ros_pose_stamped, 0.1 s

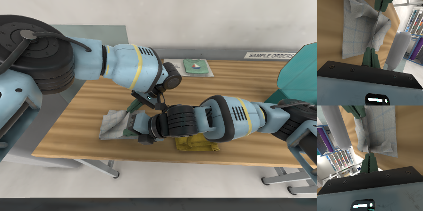R 397 110 45, 14 81 -57, 1 -58 -82, 2. L 504 117 41, -19 73 -65, 0 67 74, 2. Base. Head 0 50. Camera 222 0 402, 64 0 -77, 0 -100 0
right_pose: {position: {x: 0.3974, y: 0.1098, z: 0.0445}, orientation: {x: -0.886, y: 0.028, z: -0.064, w: 0.458}}
right_gripper: {position: 0.0017}
left_pose: {position: {x: 0.5042, y: 0.1166, z: 0.0409}, orientation: {x: 0.038, y: -0.909, z: -0.406, w: 0.090}}
left_gripper: {position: 0.0017}
base: {forward: 0.0000, left: 0.0000, turn_left: 0.000}
head: {pan: 0.000, tilt: 0.871}

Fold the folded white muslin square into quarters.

right_pose: {position: {x: 0.3984, y: 0.1038, z: 0.0425}, orientation: {x: -0.886, y: 0.028, z: -0.063, w: 0.459}}
right_gripper: {position: 0.0004}
left_pose: {position: {x: 0.5052, y: 0.1096, z: 0.0389}, orientation: {x: 0.038, y: -0.909, z: -0.406, w: 0.089}}
left_gripper: {position: 0.0004}
base: {forward: 0.0000, left: -0.0001, turn_left: 0.000}
